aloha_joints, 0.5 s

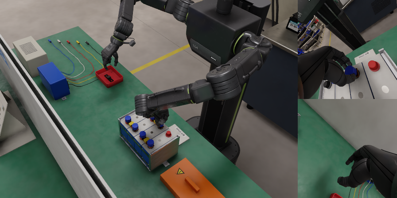R joints 114 77 -122 129 -124 59 -118, 467 -284 217, 0 0 -100, 100 1 0, 22, tips 12 15 105, 13 63 105, 5 36 62, -8 34 55, -18 33 50. L joints 102 20 -128 78 143 -80 -127, 461 104 154, 1 1 -100, 97 26 1, 19, tips 14 -24 104, 20 -55 104, 5 -56 105, -9 -36 47, -18 -35 43. Torso joints 710. Base. Camera 959 684 1055, -42 -57 -71, -80 60 0
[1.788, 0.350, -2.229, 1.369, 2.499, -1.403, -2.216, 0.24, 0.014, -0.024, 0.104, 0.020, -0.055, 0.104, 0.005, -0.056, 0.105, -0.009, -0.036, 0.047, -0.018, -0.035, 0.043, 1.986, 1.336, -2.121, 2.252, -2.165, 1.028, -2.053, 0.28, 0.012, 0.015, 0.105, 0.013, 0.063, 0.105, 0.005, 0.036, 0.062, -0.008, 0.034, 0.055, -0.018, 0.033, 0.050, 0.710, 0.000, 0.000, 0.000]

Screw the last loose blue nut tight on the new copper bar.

[1.802, 0.464, -2.213, 1.458, 2.556, -1.234, -1.956, 0.29, 0.014, -0.021, 0.104, 0.020, -0.058, 0.105, 0.005, -0.059, 0.105, -0.009, -0.035, 0.047, -0.018, -0.035, 0.043, 1.987, 1.335, -2.121, 2.253, -2.164, 1.030, -2.052, 0.28, 0.012, 0.015, 0.105, 0.012, 0.063, 0.105, 0.005, 0.036, 0.062, -0.008, 0.034, 0.056, -0.017, 0.033, 0.049, 0.710, 0.000, 0.000, 0.000]
